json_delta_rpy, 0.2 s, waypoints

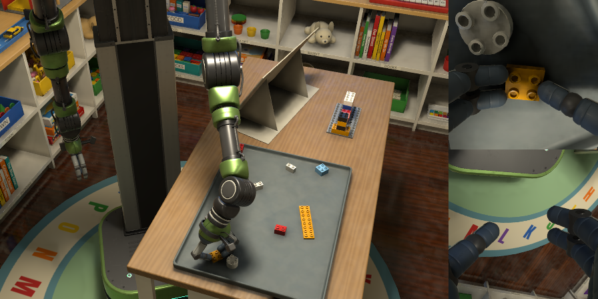R -77 -253 627, 38 8 -92, 90 19 39, 45, tips 0 -32 145, 12 30 147, -12 30 147. L 535 123 787, 0 2 -100, 29 -96 -2, 25, tips 0 21 129, 12 -21 130, -12 -21 130. Base. Camera 1442 -87 1989, -73 19 -65, 24 97 1

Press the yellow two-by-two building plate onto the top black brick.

{"right": {"position": {"x": 0.0, "y": -0.1, "z": 0.1}, "rotation": {"roll": 0.0, "pitch": -0.1, "yaw": 0.0}, "thumb": {"thumb_x": 0.0, "thumb_y": -0.8, "thumb_z": -0.2}, "index": {"index_x": 0.0, "index_y": 0.3, "index_z": 0.1}, "middle": {"middle_x": 0.0, "middle_y": 0.3, "middle_z": 0.1}}, "left": {"position": {"x": -0.7, "y": 0.1, "z": 0.1}, "grip": 0.07, "thumb": {"thumb_x": 0.0, "thumb_y": -3.4, "thumb_z": -1.4}, "index": {"index_x": 0.0, "index_y": 2.9, "index_z": -1.0}, "middle": {"middle_x": 0.0, "middle_y": 2.9, "middle_z": -0.8}}}
